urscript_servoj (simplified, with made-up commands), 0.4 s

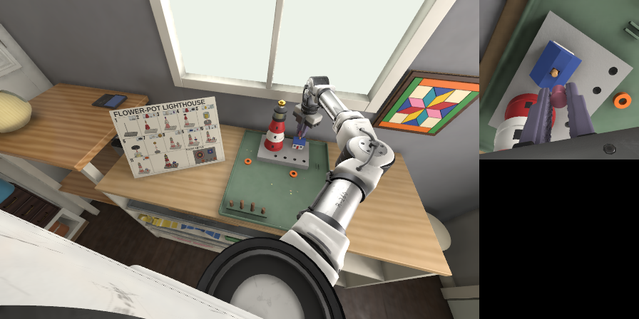R joints 31 89 -93 55 -89 87 63, 910 -43 136, 0 0 -100, -64 -77 0, 17. Torso joints 672. Base. Camera 242 25 697, 60 20 -78, 32 -95 0
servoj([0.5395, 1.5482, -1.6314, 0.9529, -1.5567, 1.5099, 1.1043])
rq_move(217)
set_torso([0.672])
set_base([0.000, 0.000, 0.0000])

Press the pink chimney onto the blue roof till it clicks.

servoj([0.5218, 1.5444, -1.6355, 0.9269, -1.5628, 1.5031, 1.0984])
rq_move(254)
